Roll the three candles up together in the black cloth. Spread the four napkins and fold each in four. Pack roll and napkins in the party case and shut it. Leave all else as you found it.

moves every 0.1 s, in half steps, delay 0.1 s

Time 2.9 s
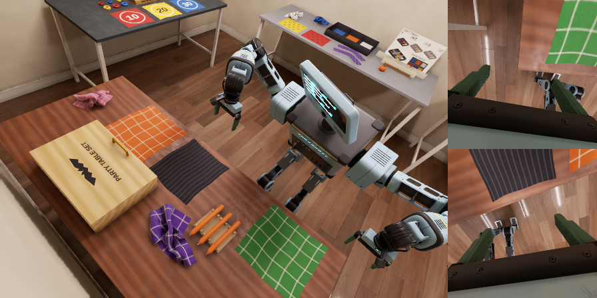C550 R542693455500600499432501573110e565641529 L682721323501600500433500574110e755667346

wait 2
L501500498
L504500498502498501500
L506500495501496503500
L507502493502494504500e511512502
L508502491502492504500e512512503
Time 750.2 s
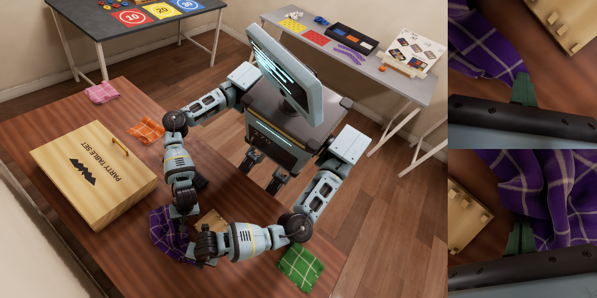C550 R507749355501600500403501474002e488683430 L527751316500600500597500475000e601689333

L509502501
L509502501
L509502501
L509502501
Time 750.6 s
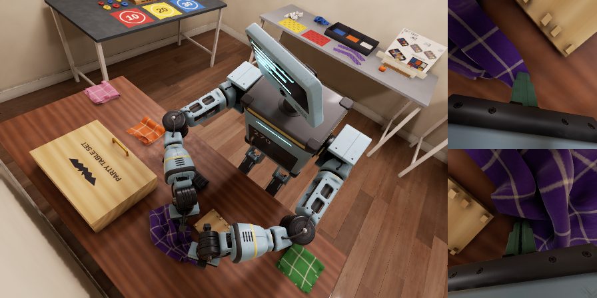C550 R507749355501600500403501474002e488683430 L529751316500600500597500475000e604690332

L509502501
L509502501
L509502501
hold
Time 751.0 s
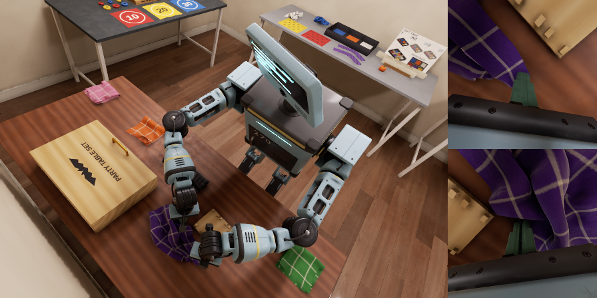C550 R507749355501600500403501474002e488683430 L531751317500600500597500475000e606691330

L503502499
hold
hold
hold
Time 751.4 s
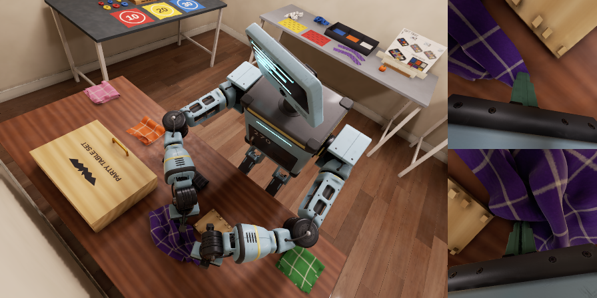C550 R507749355501600500403501474002e488683430 L531751317500600500597500475000e607691330

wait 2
R500498500
R500492500
R500486500500498500500
R500480500
R500474500500498500500
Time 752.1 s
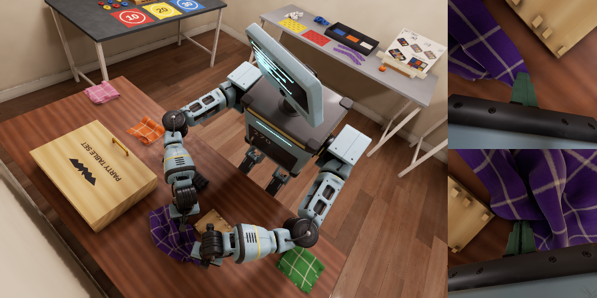C550 R507747355501600500404501474002e487682430 L531751317500600500597500475000e607691330

R499470502500496500500
R499470502
R500468500501496503500
R500468500501496503500
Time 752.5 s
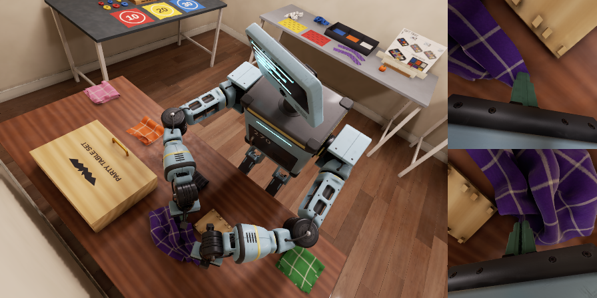C550 R507741356501600500404501472002e486679430 L531751317500600500597500475000e607691330

R499470502500496500500
R499470502500494500500
R499468502500492500500
R499470502500492500500
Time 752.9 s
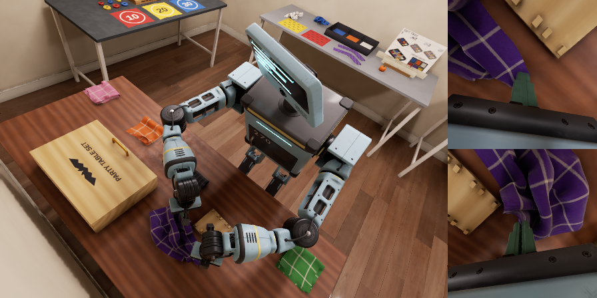C550 R507734356500600500406500467002e485675430 L531751317500600500597500475000e607691330

R499472502500492500500
R499470502500492500500
R501468503500492500500e496478499
R501468503501492498500e496478502
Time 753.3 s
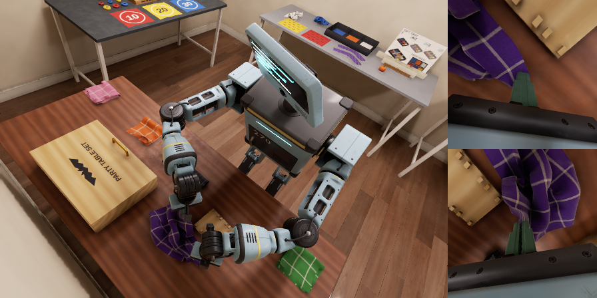C550 R507727357500600500408500462002e484672431 L531751317500600500597500475000e607691330

R499470502501492498500e497482501
R499470502500492500500
R499470502500492500500
R500468500500492500500
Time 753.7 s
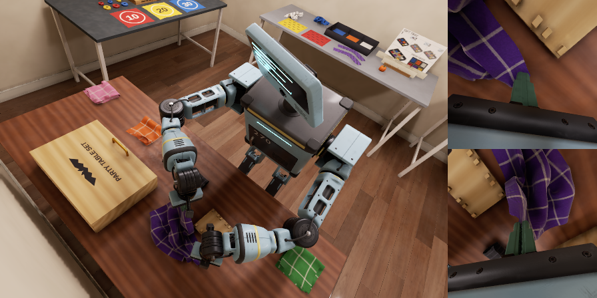C550 R507720357500600500410500456002e483668431 L531751317500600500597500475000e607691330

R502470501500492500500
R502470501500492500500
R499470502500492500500
R499474502500494500500
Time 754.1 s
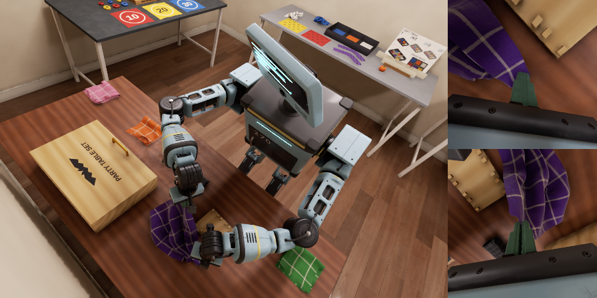C550 R507714357500600500413500451002e483666431 L531751317500600500597500475000e607691330

R499478502500496500500
R500484500502496501500
R498490499
hold
